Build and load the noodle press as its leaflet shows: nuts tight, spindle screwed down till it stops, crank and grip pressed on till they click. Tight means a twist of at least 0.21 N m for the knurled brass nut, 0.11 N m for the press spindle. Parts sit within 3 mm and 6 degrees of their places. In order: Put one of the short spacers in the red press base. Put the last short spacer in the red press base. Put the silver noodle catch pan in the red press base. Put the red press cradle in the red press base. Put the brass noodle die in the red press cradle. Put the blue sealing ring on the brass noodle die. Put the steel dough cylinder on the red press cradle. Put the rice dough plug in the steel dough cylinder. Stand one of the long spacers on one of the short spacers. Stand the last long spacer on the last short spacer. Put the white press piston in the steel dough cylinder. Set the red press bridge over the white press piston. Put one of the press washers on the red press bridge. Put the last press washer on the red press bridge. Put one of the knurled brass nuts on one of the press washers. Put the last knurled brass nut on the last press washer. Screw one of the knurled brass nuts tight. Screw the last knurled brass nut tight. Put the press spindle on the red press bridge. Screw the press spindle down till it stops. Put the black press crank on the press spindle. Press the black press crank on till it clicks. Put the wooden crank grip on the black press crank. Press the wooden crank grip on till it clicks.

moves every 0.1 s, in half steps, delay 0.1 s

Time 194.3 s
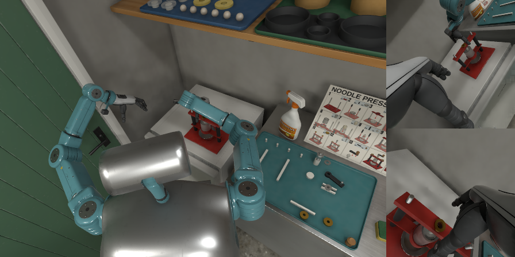C548 R484705457499600502562499578071t515487623i515604624m506544574e524675391 L403674438500600500415500447096t515512623i521394624m504394625e349657373

hold
hold
hold
R500492500t500511502i500495502
R503482497t500516502i500489502
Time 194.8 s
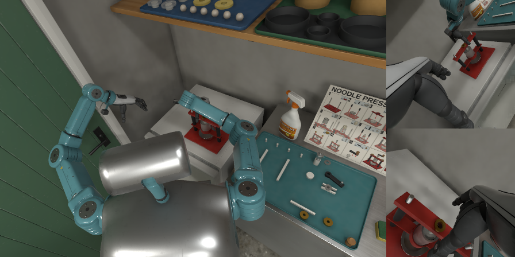C548 R484705457499600502562499578069t515490623i515604624m506544574e524674391 L403674438500600500415500447096t515512623i521394624m504394625e349657373

R517476489t500515498i500489501
R535476478t500511493i500489497e539490496
R559484463t500510487i500490491
R577492452t501510485i500488484e587500479
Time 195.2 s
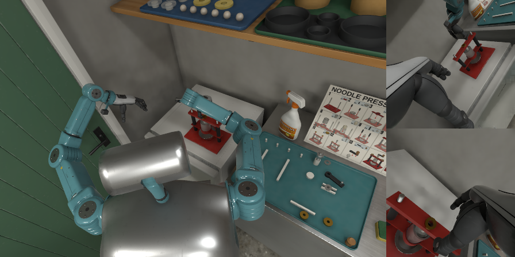C548 R491700452499600502562499578042t515509618i515587622m506544574e532673390 L402674438500600500415500447096t515512623i521394624m504394625e349657373

R591500444499500497500t501511488i501489485e606486468
R597502440t500506494i501490491e613472458
R600504437t500503498i501496497e608480448
R600504437t500502500i500499500e602494437
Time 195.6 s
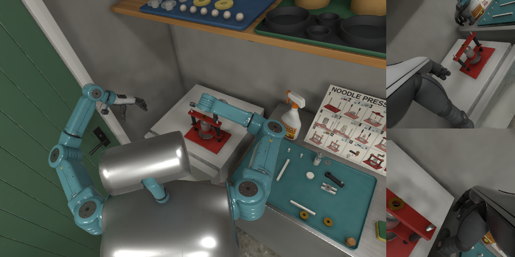C548 R510700440501600503562497578026t516518607i516575608m506544574e555670381 L403674438500600500415500447096t515512623i521394624m504394625e349657373

R598504436t500504499i500498499e593498430
R598502436t500501500i500499500e587494424
R598502436t500502499i500497499e582490416
R596502435t501505499i501493498m501500497
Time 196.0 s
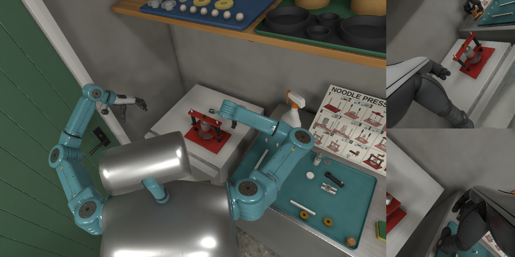C548 R531701427500600502562498578023t516521606i517573607m506544574e574669365 L403674438500600500415500447096t515512623i521394624m504394625e349658373

R595502433t500499500i500499500m501500500
R593502430t500498501i499502501m500500501
R592502428t500497501
R590502427
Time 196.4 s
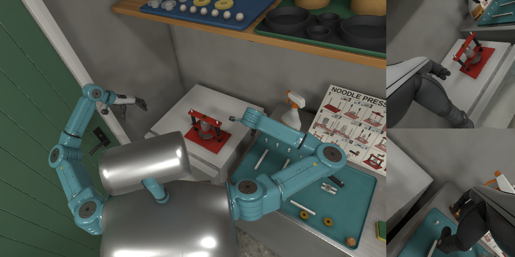C548 R550701412501600502562498578022t516521607i517573607m506544574e588664341 L403674438500600500415500447096t515512623i521394624m504394625e349657373

R588500427i500501500
R587500424
R587502424
R586502422498502499500e486448368
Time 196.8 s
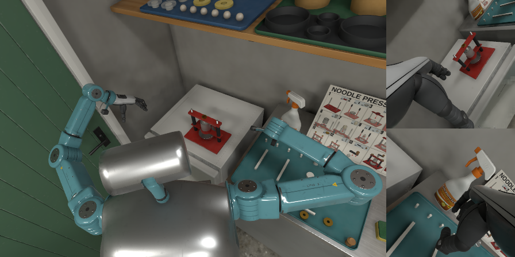C548 R569702396501600502562498579023t516520607i517573608m506544574e591652313 L403674438500600500415500447096t515512623i521394624m504394625e349657373

R584502421e475458375
R584500421e464464382
R585500419e456464388
R583502416e451472403
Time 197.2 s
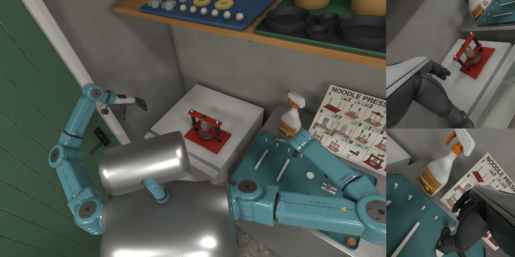C548 R586702380501600501562498578023t516520607i517573608m506544574e584643288 L403674438500600500415500447096t515512623i521394624m504394625e349658373

R581502418e449476413
R581502418e451484428
R581508418
R580518421
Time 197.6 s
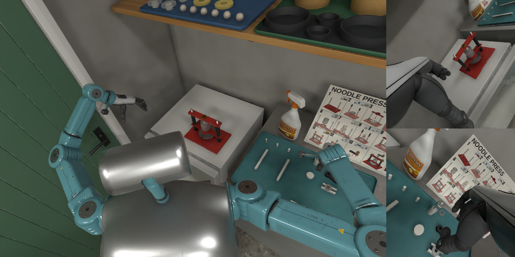C548 R603703362501600501562498578023t516520607i517573608m506544574e574640272 L403674438500600500415500447096t515512623i521394624m504394625e349658373

R569544433
R554572447
R534590467e510536497
R516594484e516544503
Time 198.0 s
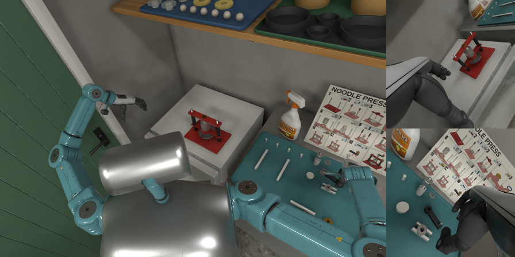C548 R615716351501600501562499578023t516520607i517573608m506544574e572643269 L403674438500600500415500447096t515512623i521394624m504394625e349657373

R504582495
R500566500
R499544502
R500526500501500498500
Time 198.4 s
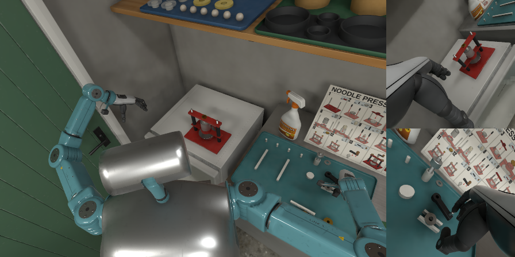C548 R615730351501600501562498578023t516520607i517573608m506544574e575650270 L403674438500600500415500447096t515512623i521394624m504394625e349657373

R501512498
hold
hold
hold
R496502505
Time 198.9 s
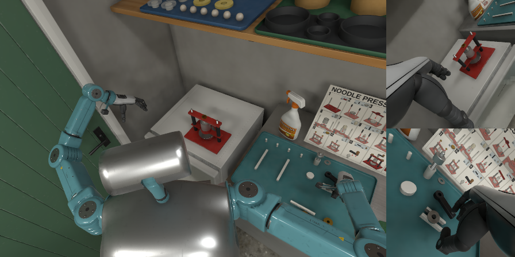C548 R616732350502600502562498578023t516520607i517573608m506544574e575652270 L403674438500600500415500447096t515512623i521394624m504394625e349657373

R491504508
R485510512
R482516517499498502500
R484524516
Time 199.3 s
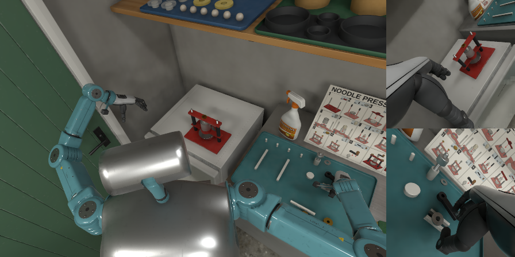C548 R613734353501600501562498578023t516520607i517573608m506544574e576654271 L403674438500600500415500447096t515512623i521394624m504394625e349657373

R490528511
R496522505
R497516501
hold
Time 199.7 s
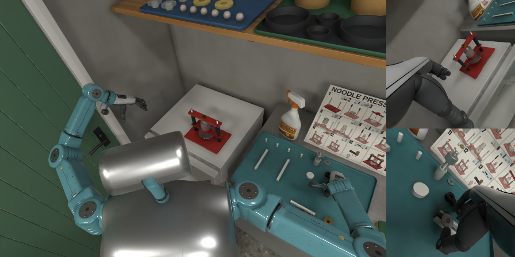C548 R611738354501600501562499579023t516520607i517573608m506544574e577658272 L403674438500600500415500447096t515512623i521394624m504394625e349657373

hold
hold
Rt501505500i501495500
hold
Ri500495500
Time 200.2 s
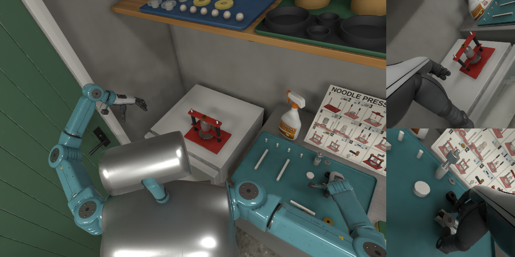C548 R611739354501600501562499579018t517523607i517570608m506544574e577658272 L403674438500600500415500447096t515512623i521394624m504394625e349657373

Rt500503499i500495500
Rt500502500i500495500
Ri501495500
Rt500502500i500495500
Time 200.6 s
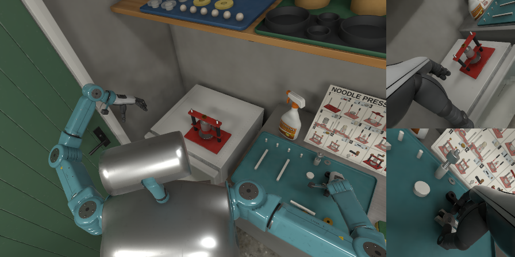C548 R611739354501600501562499579013t517526607i517565608m506544574e577658272 L403674438500600500415500447096t515512623i521394624m504394625e349657373

Rt500500499i500499499
Rt500502498i500498498m500500497
hold
R500498500t500504499i500496499m500500497
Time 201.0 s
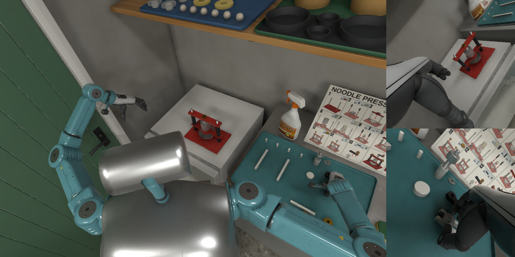C548 R611739354501600501562499579012t517526606i518565607m506544572e577658272 L403674438500600500415500447096t515512623i521394624m504394625e349657373

R499490502t500503499m500500497
R499478502m500500497
R500466500m500500497e495484496
R498450499e492472493
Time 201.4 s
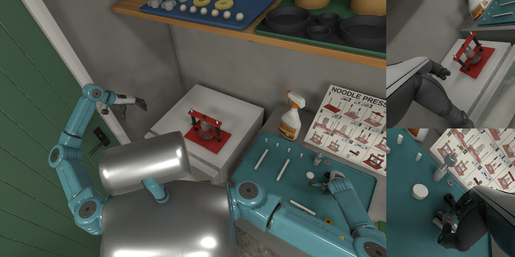C548 R611734354501600501562499579012t517527606i517565608m506544568e576655272 L403674438500600500415500447096t515512623i521394624m504394625e349657373

R498432499i501495498m500500497e489460490
R500414500e485452489
R500398500e482448492
R493392508498498499500e482454492
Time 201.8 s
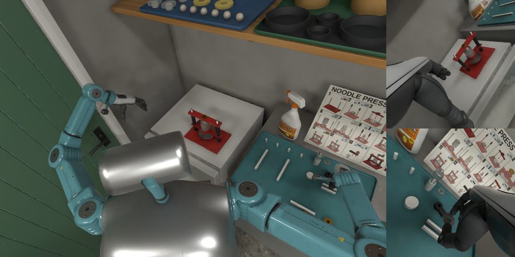C548 R611717354501600501562498579012t518528607i518565608m506544565e573646269 L403674438500600500415500447096t515512623i521394624m504394625e349657373

R483392518500496500500e487462495
R465408535499494502500e498470506
R447428552499492502500
R431456567500488500500
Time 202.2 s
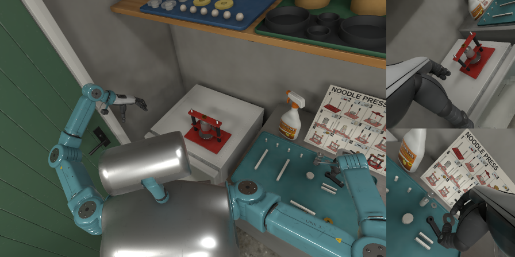C548 R604698361501600501559499581012t518528606i518565608m506544565e573639271 L403674437500600500415500447096t515512623i521394624m504394625e349657373

R424480575500488500500
R420496579500488500500
R420502580500486500500
R420504580502486501500e546522577
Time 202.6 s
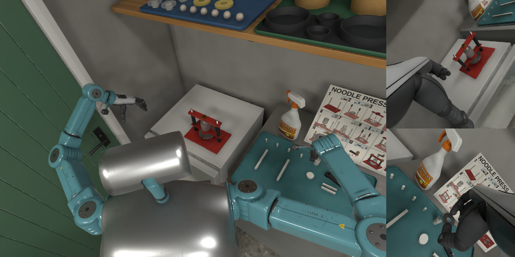C548 R588695377501600500551499586012t518528606i518565608m506544565e581639283 L403674438500600500415500447096t515512623i521394624m504394625e349657373

R418504580501486503500
R419506578501486503500
R419506578500486500500
R419506578500486500500
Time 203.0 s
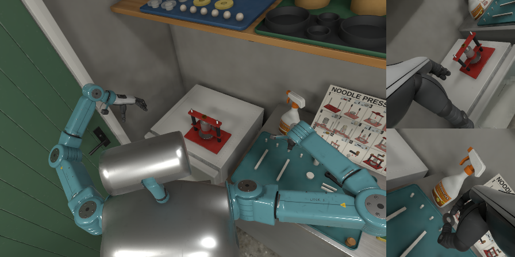C548 R571696393500600501542499591012t518528606i518565608m506544565e589646303 L403674438500600500415500447096t515512623i521394624m504394625e349657373

R416504579502486501500
R415504577502486501500
R415504575500486500500
R414506574500486500500
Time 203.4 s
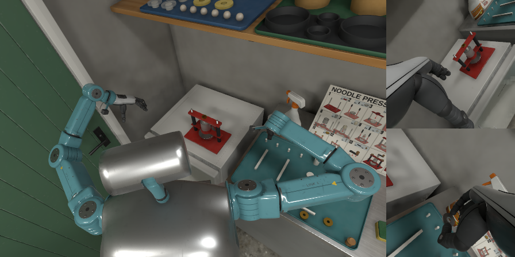C548 R553697409500600501533499595012t518528606i518565608m506544565e591659329 L403674438500600500415500447096t515512623i521394624m504394625e349657373

R412506573501486498500
R410504571503486499500e455546614
R411504569500486500500e447534605
R411504569500486500500e442528596
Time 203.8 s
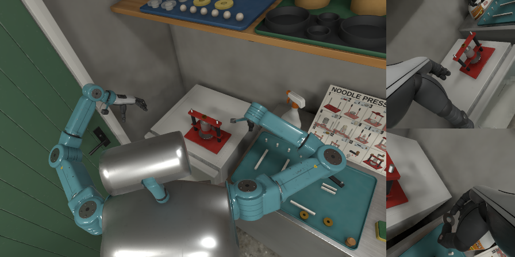C548 R535698425500600501523499597012t518528606i518565608m506544565e582669353 L403674438500600500415500447096t515512623i521394624m504394625e349657373

R409506568502486501500e436526588
R408508566502486501500e432520581
R406506565502486501500e428514575
R407504563502486501500e424506569
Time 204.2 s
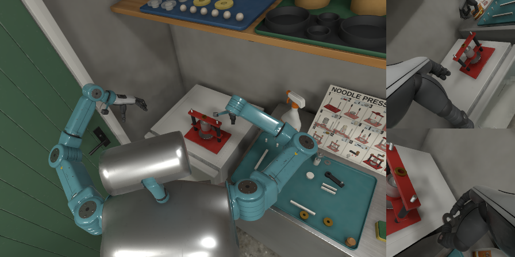C548 R515700439500600500513500599012t518528606i518565608m506544565e568674371 L403674438500600500415500447096t515512623i521394624m504394625e349657373

R407504563502486501500e421502564
R407504563502484501500
R405506563502484501500
R405506563502486501500
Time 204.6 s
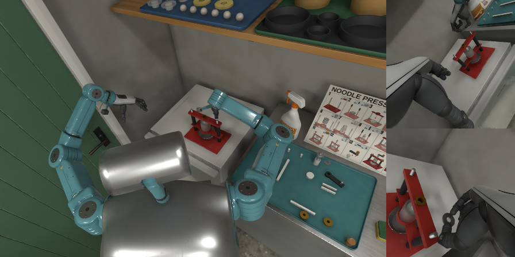C548 R496700452500600500502500600012t518528606i518565608m506544565e550674383 L403674438500600500415500447096t515512623i521394624m504394625e349657373

R405506561502486501500
R408504559502486501500
R416504556502486501500
R426508549502488501500
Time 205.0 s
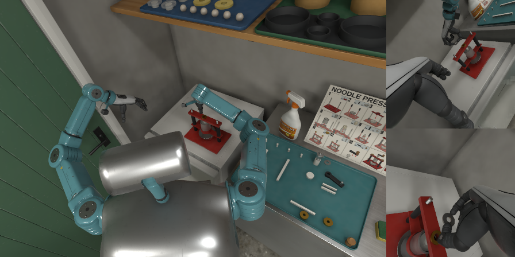C548 R476701464500600500492500600012t518528606i518565608m506544565e530671391 L403674438500600500415500447096t515512623i521394624m504394625e349657373

R443514538502492501500
R464518526502496501500
R485520514
R496516505502498501500
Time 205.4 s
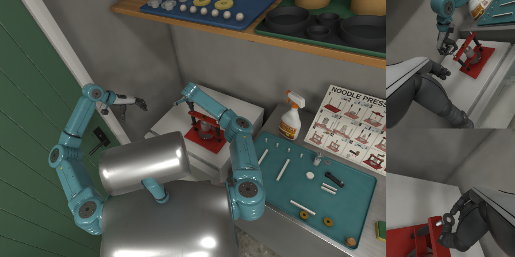C548 R468705470500600500488500599012t518528606i518565608m506544565e519670392 L402674438500600500415500447096t515512623i521394624m504394625e349657373

hold
hold
hold
R501500503501500503500
R502500501501500504500
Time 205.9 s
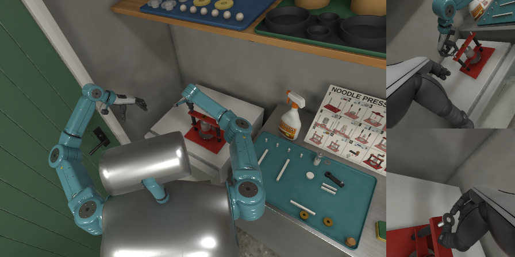C548 R467706470499600501488499599012t518528606i518565608m506544565e519671392 L403674438500600500415500447096t515512623i521394624m504394625e349657373

R502502501502500507500
R503504499503502510500
R503504499502500511500
R501504498502500511500e520506496
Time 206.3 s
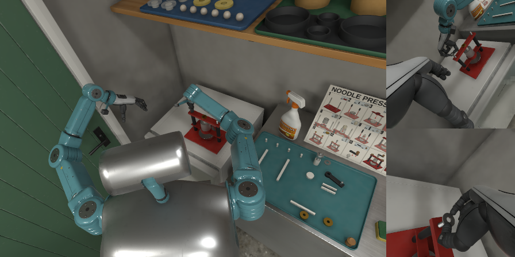C548 R468706470494600502488497599012t518528606i518565608m506544565e523673391 L403674438500600500415500447096t515512623i521394624m504394625e349657373

R500504500502500507500
R500506500
R500508500
R500510500
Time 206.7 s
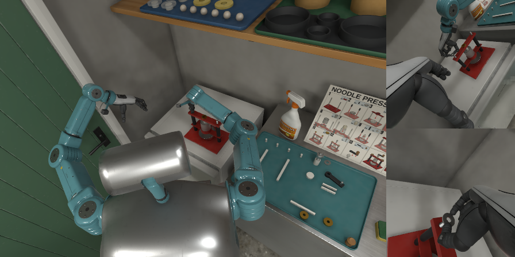C548 R468707470490599503488495599012t518528606i518565608m506544565e524674391 L403674438500600500415500447096t515512623i521394624m504394625e349657373

R500510500
R500510500
R500512500
R500514500
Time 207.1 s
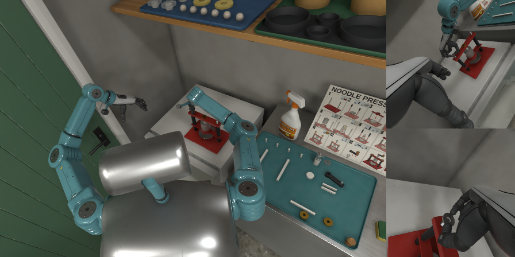C548 R468709470490599503488495599012t518528606i518565608m506544565e524675391 L403674437500600500415500447096t515512623i521394624m504394625e349657372

R500512500
R500510500
R500510500
R500510500
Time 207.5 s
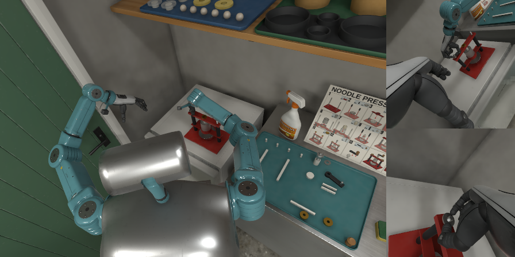C548 R468712470490599503488495599012t518528607i518565608m506544565e524676390 L403674438500600500415500447096t515512623i521394624m504394625e349657373

R500510500
R500508500
R500506500
hold
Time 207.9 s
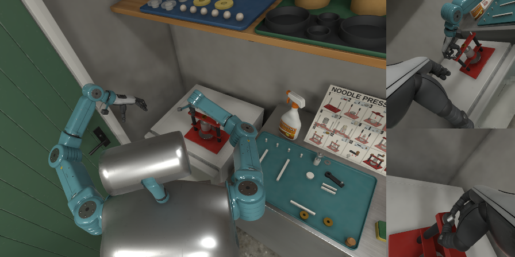C548 R468714470490599503488495599012t518528607i518565608m506544565e524677390 L403674438500600500415500447096t515512623i521394624m504394625e349657373

hold
hold
Rt500501500i501497499
Rt500499500i500499500
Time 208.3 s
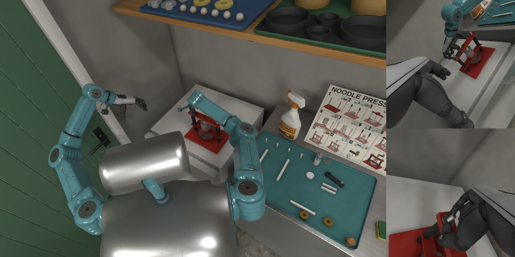C548 R468714470490599503488495599012t518528607i518565608m506544565e524677390 L403674438500600500415500447096t515512623i521394624m504394625e349657373

Ri500501500
Rt500498500i500502500
Rt500497500i500504500
Rt499494501i499507500m500500504
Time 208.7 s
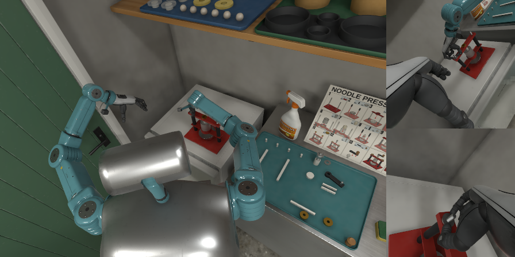C548 R468714470490599503488496599015t518525607i518567608m506544565e524677390 L403674438500600500415500447096t515512623i521394624m504394625e349657373

Rt499495500m500500506
Rt499496500m500500506
Rm500500505
Ri500500499
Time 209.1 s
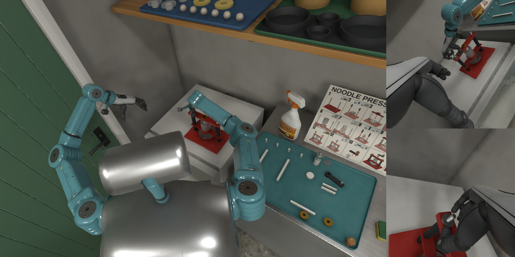C548 R468714470490599503488496599022t517520607i517573608m506544572e524677390 L403674438500600500415500447096t515512623i521394624m504394625e349657373

R500498500m500500502
R500492500
R500480500
R500468500t500501500
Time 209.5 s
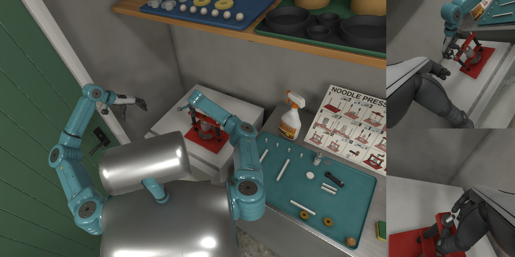C548 R468712470490599503488496599023t516520607i517572607m506544574e524676390 L403674438500600500415500447096t515512623i521394624m504394625e349657373

R500466500
R500474500
R500486500
hold
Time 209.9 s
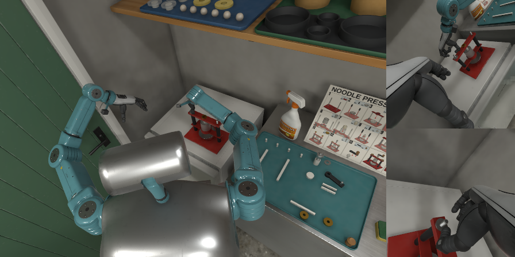C548 R468707470490599503488495599022t517521607i517572607m506544574e524674391 L403674438500600500415500447096t515512623i521394624m504394625e349657373

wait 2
R500498500 L500502500
Re503502503 L500508500e506524506
R500498500e506508506 L499518502e511544512
Re506516508 L501528503e510554514
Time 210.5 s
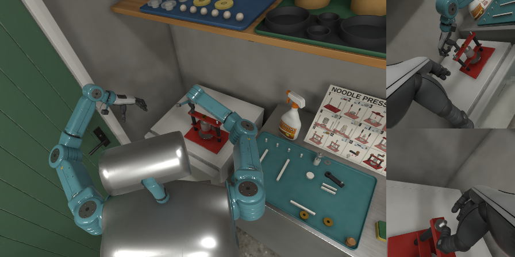C548 R468706470490599503488495599022t517521607i517572607m506544574e525674391 L403675437500600500415500447096t515512623i521394624m504394625e349662374

Re505518510 L499532502e508556513
R500496500e506520513 L500536500e508558513
Re506522513 L500540500e506560515
R500500500e504524512 L500538500e506558515
